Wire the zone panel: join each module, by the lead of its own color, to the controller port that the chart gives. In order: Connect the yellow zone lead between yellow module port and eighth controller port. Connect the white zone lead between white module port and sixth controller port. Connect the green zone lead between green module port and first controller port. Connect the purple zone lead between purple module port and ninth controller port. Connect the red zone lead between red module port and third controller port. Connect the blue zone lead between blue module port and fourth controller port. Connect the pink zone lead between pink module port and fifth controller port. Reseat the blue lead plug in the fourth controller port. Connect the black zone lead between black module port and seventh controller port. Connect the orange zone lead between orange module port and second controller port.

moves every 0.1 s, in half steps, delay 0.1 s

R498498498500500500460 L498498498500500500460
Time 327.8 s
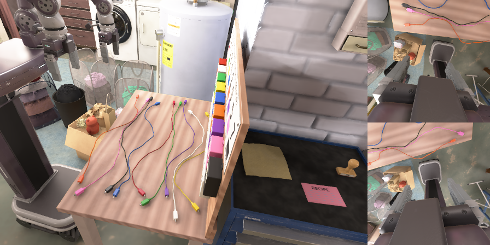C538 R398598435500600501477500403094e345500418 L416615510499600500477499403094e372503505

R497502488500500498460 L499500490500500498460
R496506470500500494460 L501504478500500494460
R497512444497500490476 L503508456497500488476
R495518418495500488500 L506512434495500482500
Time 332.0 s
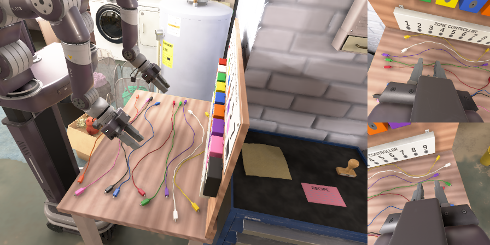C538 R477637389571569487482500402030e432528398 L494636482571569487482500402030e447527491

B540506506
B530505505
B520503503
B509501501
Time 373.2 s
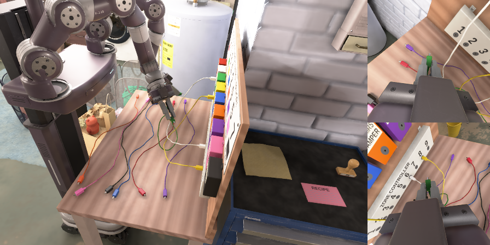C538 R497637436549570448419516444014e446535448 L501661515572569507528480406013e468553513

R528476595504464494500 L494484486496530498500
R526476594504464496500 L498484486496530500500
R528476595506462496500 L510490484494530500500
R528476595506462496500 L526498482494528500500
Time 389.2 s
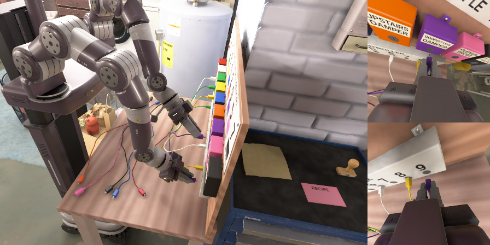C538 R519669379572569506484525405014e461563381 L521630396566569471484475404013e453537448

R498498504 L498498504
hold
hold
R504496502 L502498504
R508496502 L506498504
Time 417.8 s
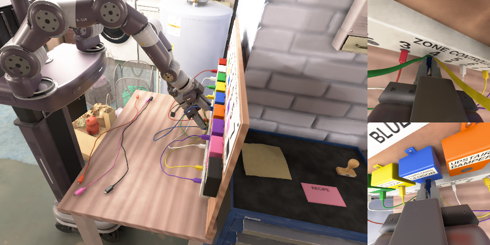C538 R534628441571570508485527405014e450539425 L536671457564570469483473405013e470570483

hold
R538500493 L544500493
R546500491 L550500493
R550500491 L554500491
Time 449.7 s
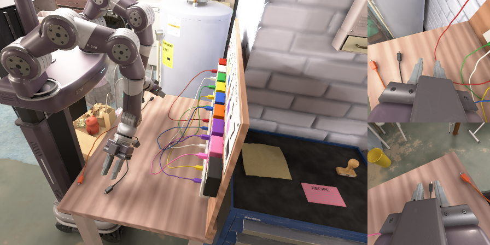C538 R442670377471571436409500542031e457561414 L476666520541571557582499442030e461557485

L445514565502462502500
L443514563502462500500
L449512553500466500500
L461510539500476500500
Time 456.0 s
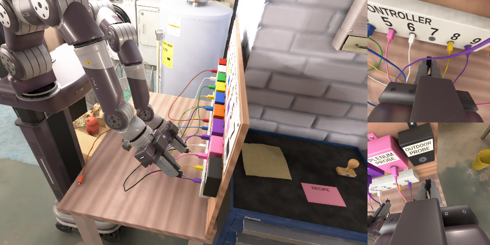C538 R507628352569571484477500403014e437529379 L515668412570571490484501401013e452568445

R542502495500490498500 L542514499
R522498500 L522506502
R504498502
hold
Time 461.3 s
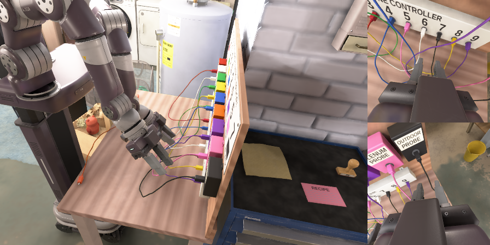C538 R493629358561571465449501414031e433525389 L494659421571570500500500400030e438552442

R448526523498534502500 L439498587502468500500
R452528523500534502500 L458506601500464500500
R452530523500536500500 L470510610500462500500
R454530523500536500500 L476510610500462500500
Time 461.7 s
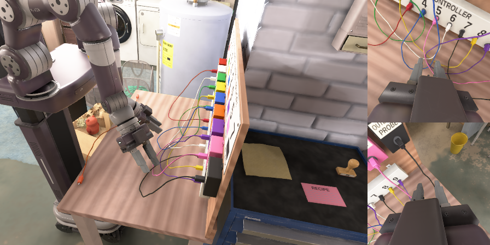C538 R482636362549571450429500430031e437529396 L482659440569571517524500403030e435550443

R454528523500534500500 L478510610502462500500
R452530523500534500500 L478510608502462500500
R452530523500534500500 L476512608500464500500
R454530523498534500500 L476512610500462500500
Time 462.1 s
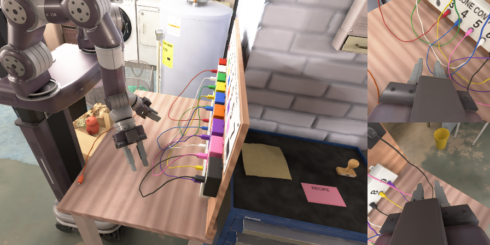C538 R472643367535571439413500451031e443535404 L478661463561571535549500413030e439551448

R452530525498534500500 L476510610500462500500
R448530525500536500500 L476510608500462500500
R442532523502536500500 L470510606502464500500
R436532525500534500500 L464510603502464500500
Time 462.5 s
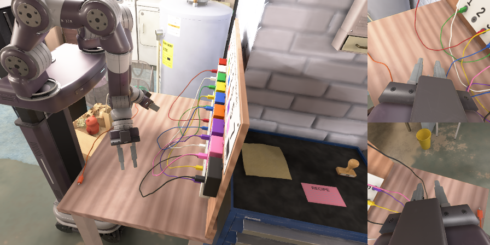C538 R461650372517571431403500476031e447541412 L473664487549571550572500430030e447554455

R426534525500534502500 L458510601500464500500
R420534527502534502500e510520516 L452512599500464500500e527516556
R414534527502534500500 L446512597502464500500
R408534528500532500500 L442510593502464500500
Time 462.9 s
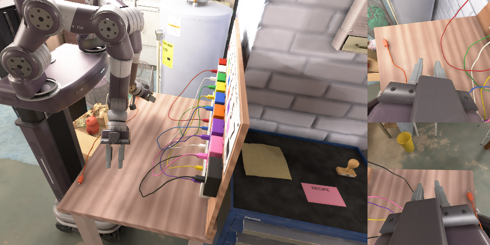C538 R445658377499571430400500502031e448549420 L463666509534571562588500452030e453557467

R406536528500532500500 L439510589500466500500
R404536526500532500500 L435512587500466500500
R406534524502530500500 L435512585502466500500
R412530525502528500500 L437510581502468500500
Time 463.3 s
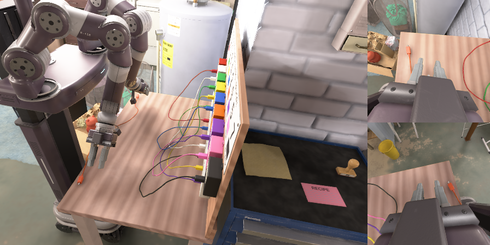C538 R424665383482570431403501525031e448559428 L450669528517571568597500476030e459562483

R430524519502522500500 L449506561500476500500
R452516513502516500500 L463504541500484502500
R474508506 L482502520
L494500506502498500500
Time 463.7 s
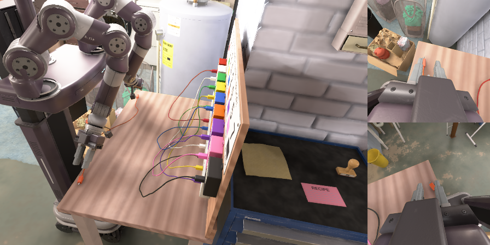C538 R411670387473571435408501539031e446564432 L440671540505571570600501492030e461564496

hold
L498498498
hold
hold
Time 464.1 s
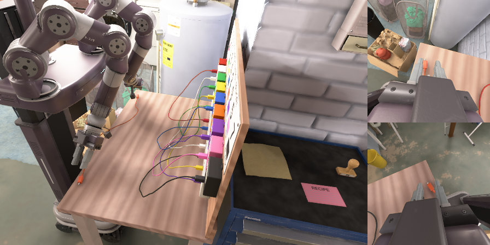C538 R411670387473571435408500539031e446564432 L440671540505571571600501492030e461565496

R498500498 L498498498
R498500496
L498498498
hold
hold
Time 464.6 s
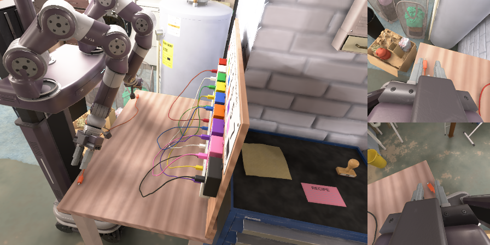C538 R411670386473571435408500539031e446564431 L440671540505571571600501492030e460565496

R496512498 L496512502500494500500
R494526496 L494526504500490500500
R494540494 L492540506500486498500
R494548492 L492548508500484498500
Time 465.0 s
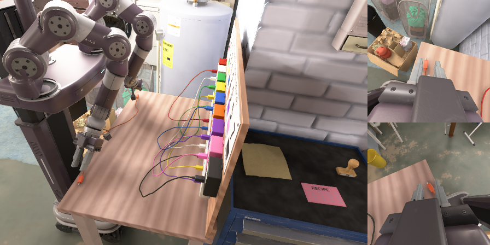C538 R410674386473571435408500539031e447570431 L440675540501570571600501497030e462570497

R494548494 L494546506498488500500
R496540498 L496540502
R496532500 L496530500500498498500
R498524500 L496522498
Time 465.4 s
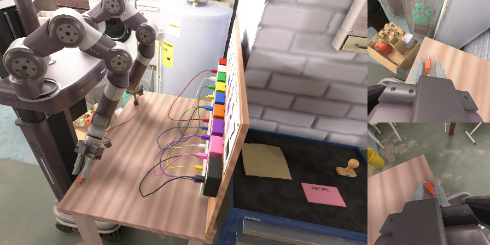C538 R410684385472571435408500539031e447580430 L439685542496571571600501505030e462579499

R498512500 L498512498
hold
hold
R500500500500500500470 L498498500500500500470
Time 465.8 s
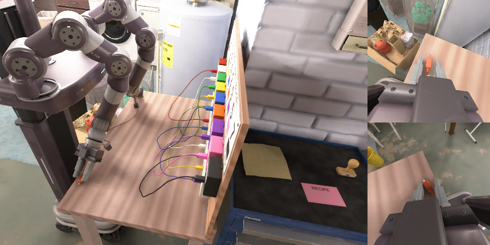C538 R410687385473571435408500539031e446581430 L439687541496571571600500505030e462581499

hold
hold
hold
hold
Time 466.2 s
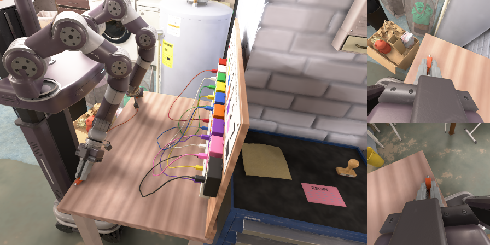C538 R410687385472571435408500539013e447581430 L439687541496571571600500505014e462581499

hold
R500480502500496500500 L498480494500504500500
R504460508500490500500 L500458488500510500500
R518442514500482500500 L512440478500520500500
R534430521500476502500 L525436468500530500500
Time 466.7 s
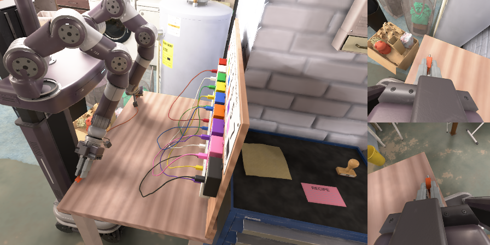C538 R411681386476571434406500534013e445573434 L439681540500571571600500499014e461573495

R556434523498470502500 L541450463500536500500
R574448523498466500500 L553470463502538500500
R580456523498464500500 L557482463502538500500
R582458523498464500500 L557484463500538500500
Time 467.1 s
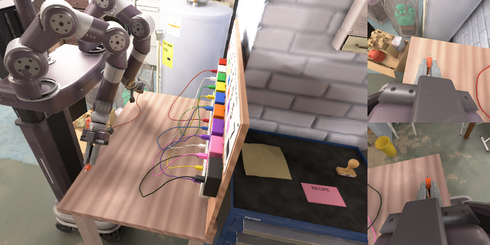C538 R424668392492571430401500511013e443559440 L449672532519571568596501473014e459565485

R582460523500464500500 L557482463500538498500
R582460523500464498500 L557480463500538498500
R582460523498464498500 L555480463500538500500
R580458525498464498500 L555482463500538500500
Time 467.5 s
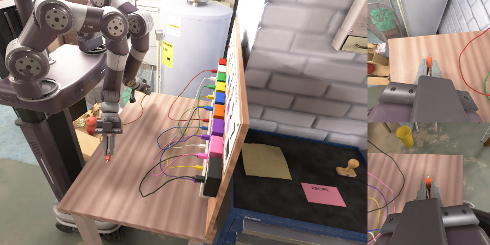C538 R442660397511571430401500484013e442549441 L462669524538571560584500446014e458560482

R578460525500464500500 L553482465500538498500
R578460525500464500500 L551482465500536498500
R574460525500464498500 L549482465500538500500
R572460525500464498500 L547482465500538500500
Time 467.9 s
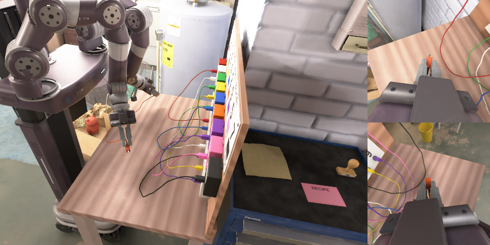C538 R460651403529571436409499458013e440540438 L474665516553571547566501425014e457556484

R570460525500464498500 L543482465500538500500
R568460527500464498500 L543482465500538500500
R564460527500466500500 L541484467498536498500
R562460527500466500500 L541482465498538498500
